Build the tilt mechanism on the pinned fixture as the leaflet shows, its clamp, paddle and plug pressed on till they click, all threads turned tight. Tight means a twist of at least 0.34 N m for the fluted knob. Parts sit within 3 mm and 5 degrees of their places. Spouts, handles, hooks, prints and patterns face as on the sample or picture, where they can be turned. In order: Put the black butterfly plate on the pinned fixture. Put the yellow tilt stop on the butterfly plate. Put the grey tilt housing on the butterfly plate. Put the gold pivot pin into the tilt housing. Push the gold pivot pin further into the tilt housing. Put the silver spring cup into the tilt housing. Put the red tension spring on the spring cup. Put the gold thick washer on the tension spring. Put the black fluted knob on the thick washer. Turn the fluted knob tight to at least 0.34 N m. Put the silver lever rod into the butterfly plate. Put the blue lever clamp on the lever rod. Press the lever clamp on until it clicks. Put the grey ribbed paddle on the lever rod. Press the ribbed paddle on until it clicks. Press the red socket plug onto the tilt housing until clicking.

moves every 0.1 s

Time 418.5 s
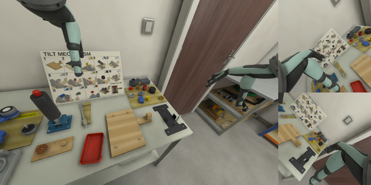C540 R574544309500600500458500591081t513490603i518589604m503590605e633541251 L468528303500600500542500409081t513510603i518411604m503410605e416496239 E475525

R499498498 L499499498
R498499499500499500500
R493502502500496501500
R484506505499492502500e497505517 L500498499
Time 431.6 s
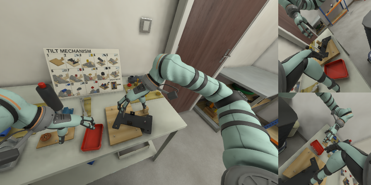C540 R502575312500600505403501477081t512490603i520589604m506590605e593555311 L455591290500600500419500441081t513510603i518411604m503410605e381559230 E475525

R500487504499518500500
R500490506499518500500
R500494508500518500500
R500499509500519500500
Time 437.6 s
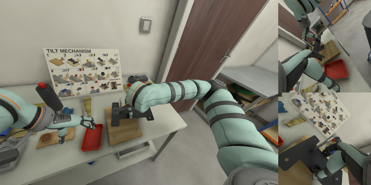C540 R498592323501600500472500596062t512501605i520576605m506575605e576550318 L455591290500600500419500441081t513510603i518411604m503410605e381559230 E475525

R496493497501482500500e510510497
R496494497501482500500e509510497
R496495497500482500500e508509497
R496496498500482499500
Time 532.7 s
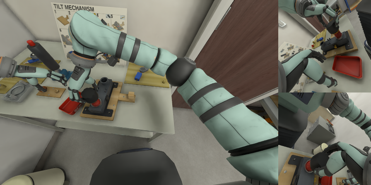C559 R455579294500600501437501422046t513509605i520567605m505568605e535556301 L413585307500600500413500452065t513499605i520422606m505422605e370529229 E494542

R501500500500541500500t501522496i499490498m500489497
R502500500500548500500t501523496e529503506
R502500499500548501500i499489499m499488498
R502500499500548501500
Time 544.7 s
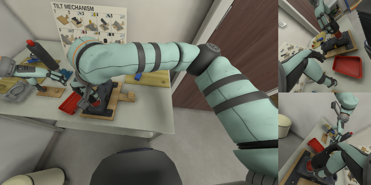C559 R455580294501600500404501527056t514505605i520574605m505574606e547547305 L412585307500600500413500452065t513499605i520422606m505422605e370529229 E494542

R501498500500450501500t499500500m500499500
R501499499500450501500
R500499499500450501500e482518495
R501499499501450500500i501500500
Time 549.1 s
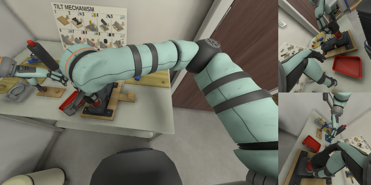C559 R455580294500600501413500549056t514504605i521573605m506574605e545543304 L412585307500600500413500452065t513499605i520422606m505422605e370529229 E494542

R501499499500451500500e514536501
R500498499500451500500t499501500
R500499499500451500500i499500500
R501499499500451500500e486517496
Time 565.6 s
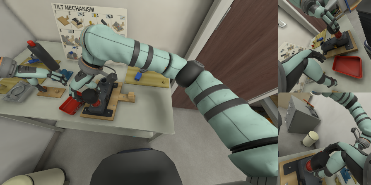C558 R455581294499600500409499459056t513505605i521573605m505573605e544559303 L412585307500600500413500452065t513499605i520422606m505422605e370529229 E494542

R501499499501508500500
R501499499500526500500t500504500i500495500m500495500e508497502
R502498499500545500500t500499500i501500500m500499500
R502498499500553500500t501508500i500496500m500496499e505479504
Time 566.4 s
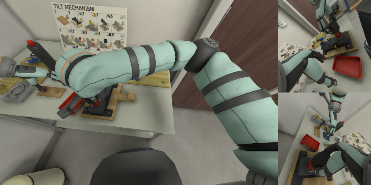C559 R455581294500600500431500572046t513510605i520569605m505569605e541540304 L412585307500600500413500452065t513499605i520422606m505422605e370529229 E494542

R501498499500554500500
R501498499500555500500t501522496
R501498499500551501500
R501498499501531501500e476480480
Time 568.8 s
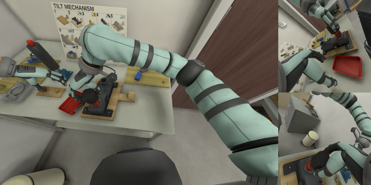C559 R455580294499600500409499459056t513505605i520574605m505573605e545559303 L413585307500600500413500452065t513499605i520422606m505422605e370529228 E494542

hold
R501499499501503500500t500503500i500498500m500497500
R501499499501509500500t500505500i500496500m500495500
R501498499500527500500i500496500e509497502
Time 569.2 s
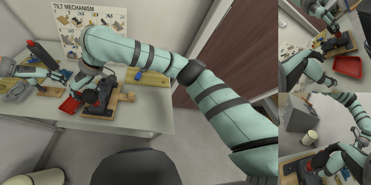C559 R455581294499600501406500465052t513507605i520572605m505571606e545558303 L412585307500600500413500452065t513499605i520422606m505422605e370529229 E494542

R501498499500545500500t500504500i500495500m501496500
R501498499500552500500i500499500m500498499e505479503
R501498498500553500500t501512499i500495500m500494499
R501499498500554501500t502520497i499491499m500490497
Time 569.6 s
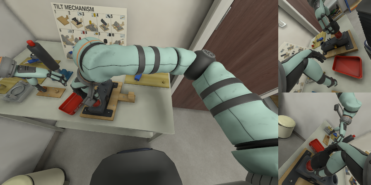C559 R455581294501600501407500538048t512509604i520569605m505569605e547549305 L412585307500600500413500452065t513499605i520422606m505422605e369529229 E494542

R500499498500555501500t502522497i499490499m500489498
R500498499499555500500t503523496i499488498m500487497
R500498499500554500500
R501499499501554500500i499489499
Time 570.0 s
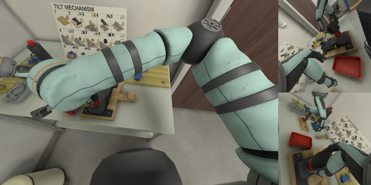C559 R455581294500600500466500594045t511510604i520568605m505568605e532529299 L412585307500600500413500452065t513499605i520422606m505422605e369529229 E494542

R501498499500551500500i499490499
R501498499500532500500t504522497i499491499m499489498
Rt504521497
Rt504519497i499492499m500490498
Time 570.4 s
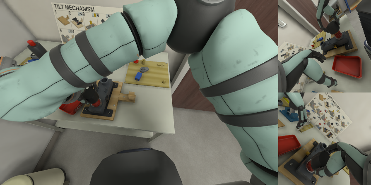C558 R455581295499600501514499599045t512510605i520568605m505568605e522517291 L413585307500600500413500452065t513499605i520422606m505422605e370529229 E494542

R501498499t503518497m500491498
Rt501513499i499494500m500494499
R500498499500498500500t500505500i500498500m500498500e501506503
R501498500500492500500t499500500i500501500m500501500e506511508
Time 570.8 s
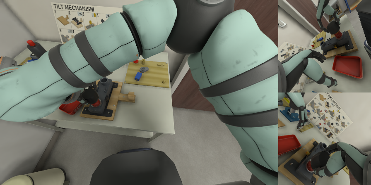C559 R455581294499600500513500599047t513509605i520568605m505568605e522518291 L413585307500600500413500452065t513499605i520422606m505422605e370529229 E494542

R501499500500474499500t500499500i500501500m500501500
R500499499500455500500t500499500i500502500m500502500
R501499499500447501500t500498500i500502500m500502500
R502499500501446500500t500496500i500504500m500504500e541557522
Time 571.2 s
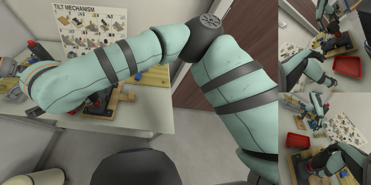C558 R455581294500600500456500590051t513507605i520570605m505570605e535533301 L413585307500600500413500452065t513499605i520422606m505422605e370529229 E494542

R501498499501446500500
R501498498500446500500t500499500
R501499499500446500500
R501499499499446500500t500501500e508534499
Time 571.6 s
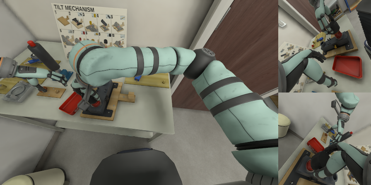C558 R455581294501600501404500528057t512504605i520573605m505573605e547552305 L412586307500600500413500452065t513499605i520422606m505422605e369529229 E494542

R501499499499446500500
R501499499500449501500
R501498499500468502500m501500500
R501498498500489501500
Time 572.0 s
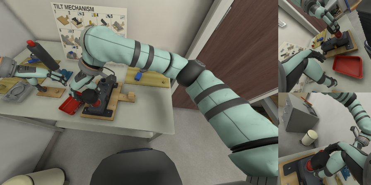C559 R455581294499600500408499461056t512505605i520573605m505573605e545559303 L412585307500600500413500452065t513499605i520422606m505422605e370529229 E494542

hold
hold
R501499500500503500500t500502500i500498500m500497500
R501499500500509500500t500504500i500496500m500495500
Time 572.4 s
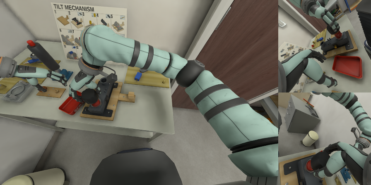C559 R455581294499600500408499461055t512505605i520573605m506573605e545559303 L412585307500600500413500452065t513499605i520422606m505422605e370529229 E494542

R501499499500527499500t500504500i500496500m500495500
R501498499500545499500t500504500i500495500m500496500e511487504
R502498498500552501500t500504500m500499500
R501498498500554501500t501507500m499496499
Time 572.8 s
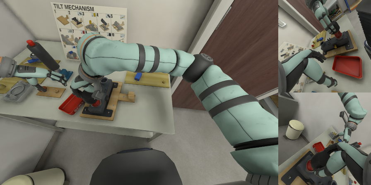C559 R455581294500600500402500518049t512508605i520569606m506570606e548553305 L412585307500600500413500452065t513499605i520422606m505422605e370529229 E494542

R501498499500554500500t502515498i499493499m499491498
R501498499500554500500t502522497i499489499m499488497
R501498499500554501500
R501498499500554501500t502522496i499488498m500487497
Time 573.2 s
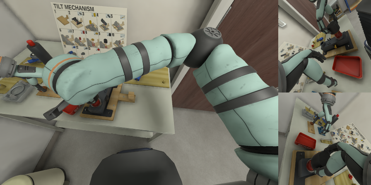C559 R455581294500600500447500585046t512510605i521568605m505568605e537534302 L412585307500600500413500452065t513499605i520422606m505422605e370529229 E494542

R501498499500555500500
R501498499500551500500e458463469
R501498499501531500500
R501498499501511500500
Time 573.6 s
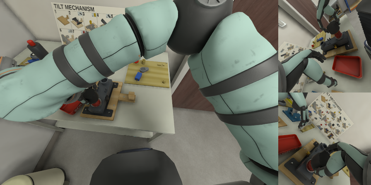C558 R455581294500600501512499599045t512510604i521567605m505568605e522518291 L413585307500600500413500452065t513499605i520422606m505422605e370529229 E494542

Rt502520497i498491499m500489498
Rt502519497m500490498
Rt501514499i499494500m500493499
R501498499500497500500t500505500i500498500m500497500
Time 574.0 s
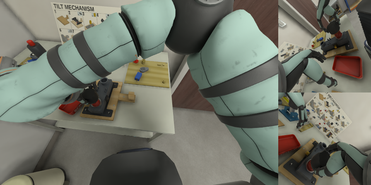C559 R455581294500600501514499599046t512509605i520568605m506568605e521517290 L413585307500600500413500452065t513499605i520422606m505422605e370529229 E494542

R501498500500492500500t500499500i501500500m500501500
R501498500500474500500t500499500i500501500
R501499499500456500500t500499500i500502500m500502500e535542530
R501499499500448501500t500498500i500502500m500502500
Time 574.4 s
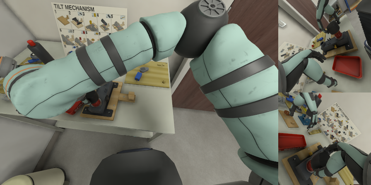C558 R455581294501600500476500597050t512507605i521569605m505569606e530527298 L413585307500600500413500452065t513499605i520422606m505422605e370529229 E494542

R501498499500447501500t500496500i500504500m500504500
R501498499500447500500t500497500
R501499498500447500500t500499500
R500499499500447501500
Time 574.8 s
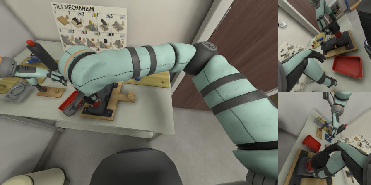C559 R455581294501600501413500549056t512504605i521573605m505573606e545547304 L412585307500600500413500452065t513499605i520422606m505422605e370529229 E494542

R501499499500446501500t500501500
R501499499500447500500e498527497
R501498499500450500500
R501498499500469501500
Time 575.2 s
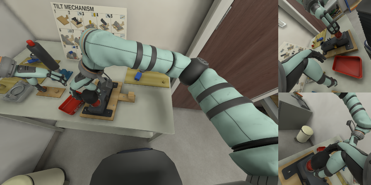C559 R455581294500600500404500471056t512505605i521573605m505573606e546558304 L412585307500600500413500452065t513499605i520422606m505422605e369529229 E494542

R501498499500489501500
hold
hold
R501499499500503500500t500502500i499497500m500497500
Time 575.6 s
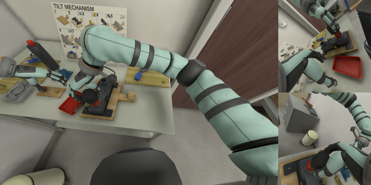C559 R455581294499600500407499462056t512505605i521573605m505573606e545559303 L412585307500600500413500452065t513499605i520422606m505422605e370529229 E494542

R501499499500509500500t500504500i499495500m500495500
R501499499500526499500t500504500i500495500m500495500
R501499499500544499500t500504500i500496500m500496500e510485503
R502498499501552500500t501500500i500501500m500499500
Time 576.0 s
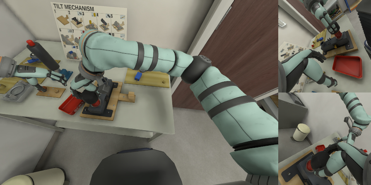C559 R455581294501600500400501501049t512508605i520569605m505569606e548555304 L413585307500600500413500452065t513499605i520422606m505422605e370529229 E494542

R502498499500553501500t501507500i499496500m500496499
R501499499500553501500t501516498i499492499m500492498
R501499499500553501500t501522497i499488499m500488497e471463493
R501498499500554501500
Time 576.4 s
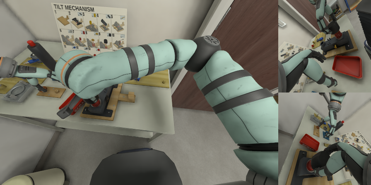C558 R455581294500600501432500573046t513510605i520568605m506568605e541539303 L412585307500600500413500452065t513499605i520422606m505422605e370529229 E494542

R501498499500554500500t501522496i499487498m499487497
R501499499500553500500
R501498499500550501500
R501498499500531501500
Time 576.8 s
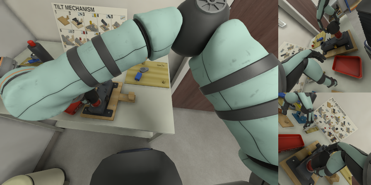C558 R455581295500600500505500600045t512510605i521567605m505567605e523519292 L413586307500600500413500452065t513499605i520422606m505422605e370530229 E494542

Rt502521497i498490499m500489498
Rt502520497m500490498
Rt502519497i499491499
Rt501514499i499493500m500493499
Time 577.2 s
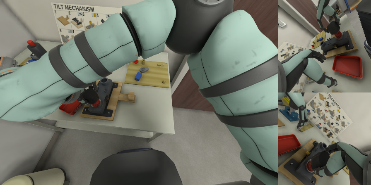C558 R455581294500600500514500599045t513509605i520567605m505567605e521518290 L413585307500600500413500452065t513499605i520422606m505422605e370529229 E494542

R501498499500498500500t500505500i500498500m500498500
R501498499500493500500t500499500i500501500m500501500
R501499499500476500500t500499500e520522519
R501499499500460500500t500499500i500502500m500502500
